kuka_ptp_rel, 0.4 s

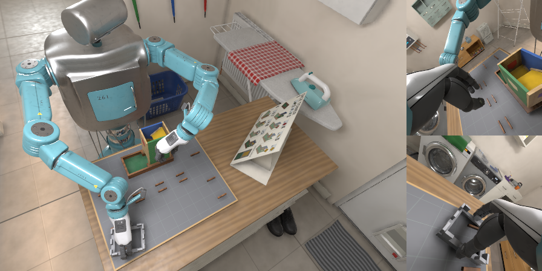R joints 98 11 -115 52 68 -55 75, 700 -154 903, 0 0 -100, 94 -34 0, 88, tips 15 -5 125, 21 98 125, 4 99 125. L joints 102 24 -78 67 114 -83 -41, 541 79 1086, -10 7 -99, -3 100 7, 24, tips 15 -27 124, 21 -66 126, 4 -67 125. Torso joints 294. Base. Camera 954 -114 1814, -47 39 -79, 51 85 12

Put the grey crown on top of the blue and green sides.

R: PTP_REL {A1 3.27, A2 0.78, A3 -1.81, A4 3.00, A5 2.42, A6 -0.59, A7 0.33}
R: GRIP(73.9)
L: PTP_REL {A1 -0.06, A2 0.01, A3 -0.02, A4 0.05, A5 -0.02, A6 0.05, A7 0.01}
L: GRIP(24.5)
